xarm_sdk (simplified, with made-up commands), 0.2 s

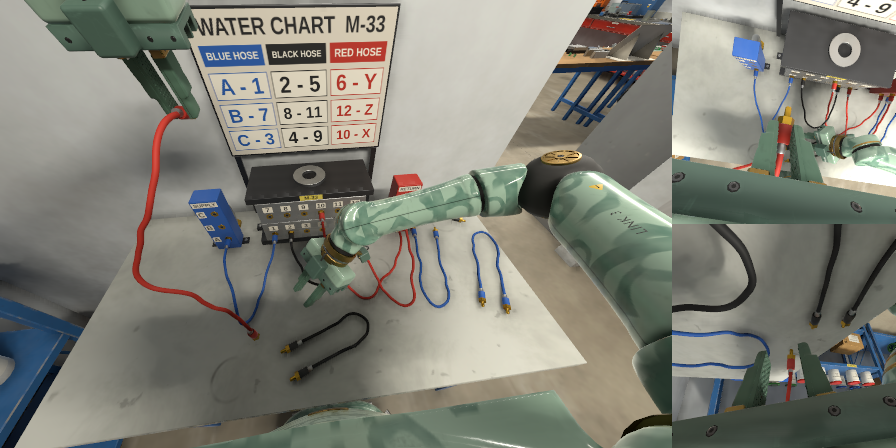R 357 34 106, -24 57 -79, -86 -50 -11, 32. L 464 155 464, 25 -1 -97, -3 -100 0, 14. Base. Camera 135 -9 579, 66 -8 -75, -12 -99 0
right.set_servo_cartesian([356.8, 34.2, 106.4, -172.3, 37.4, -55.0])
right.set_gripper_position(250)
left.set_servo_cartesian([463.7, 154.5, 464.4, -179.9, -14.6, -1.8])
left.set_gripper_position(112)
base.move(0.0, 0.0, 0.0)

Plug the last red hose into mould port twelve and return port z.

right.set_servo_cartesian([353.2, 41.5, 98.6, -172.0, 37.6, -55.4])
left.set_servo_cartesian([457.2, 139.6, 414.9, -180.4, -14.5, 0.4])
left.set_gripper_position(0)
base.move(0.1, 0.0, 0.0)
